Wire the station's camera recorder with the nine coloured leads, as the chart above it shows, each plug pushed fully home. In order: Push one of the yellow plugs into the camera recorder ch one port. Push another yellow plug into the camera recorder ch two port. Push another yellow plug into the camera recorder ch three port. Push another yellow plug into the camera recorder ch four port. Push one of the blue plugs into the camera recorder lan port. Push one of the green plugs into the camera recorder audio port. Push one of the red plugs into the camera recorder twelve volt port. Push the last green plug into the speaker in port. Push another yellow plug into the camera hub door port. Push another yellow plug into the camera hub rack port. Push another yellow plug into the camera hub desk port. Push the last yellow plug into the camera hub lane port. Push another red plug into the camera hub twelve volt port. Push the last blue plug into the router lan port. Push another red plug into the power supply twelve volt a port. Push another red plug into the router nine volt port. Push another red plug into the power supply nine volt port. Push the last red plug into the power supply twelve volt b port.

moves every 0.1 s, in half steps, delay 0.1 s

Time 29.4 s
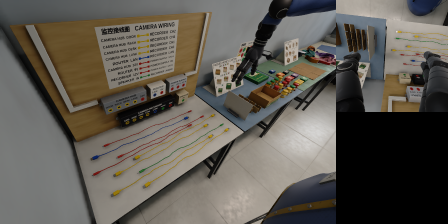C542 R623603453500600500420500440152t500408677i515590678m485590678e715484401

R500496497
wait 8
Rt500501500i500499500m500499500
R498498496t500509500i500491500m500491500
R498500496t500512500i500488500m500488500
Rt500511499i500489499m500489499
Rt500508499i500490499m500490499
Rt500506500i500489500m500489500
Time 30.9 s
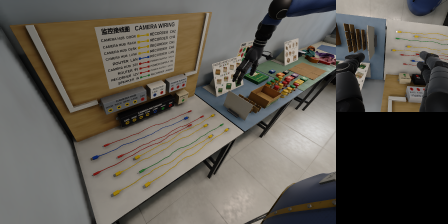C542 R623603453500600500420500440138t500419677i515579679m485579679e714484401

Rt500506500i500488500m500488500
Rt500506500i500488500m500488500
Rt500507500i500488500m500488500
R499496494t500508500i500488500m500488500
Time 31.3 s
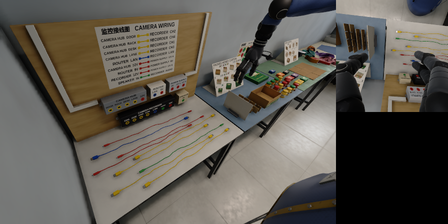C542 R623603453500600500420500440113t500428677i515564678m485564678e714484401

R501494493t500509500i500488500m500488500
R499494494t500509500i500488497m500488497
Rt500509500i500488492m500488492
Rt500510500i500487486m500487486
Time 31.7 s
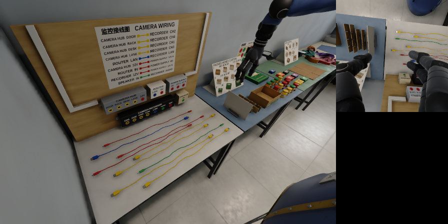C542 R623603452500600500420500440088t500438677i515549677m485549677e715484401

Rt500510500i500488486m500488486
Rt500511495i500489490m500489490
Rt500512489i500490495m500490495
R499498494t500512485i500493499m500493499e501502506
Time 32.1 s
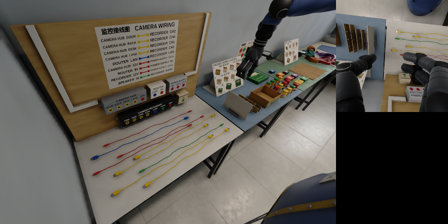C542 R623603453500600500420500440059t500451676i515532661m485532661e715484401

Rt500512487i500495500m500495500e501498508
Rt500509492i500496500m500496500e501494511
Rt500507497i500497500m500497500e500492513
R500498497t500505499e500490516
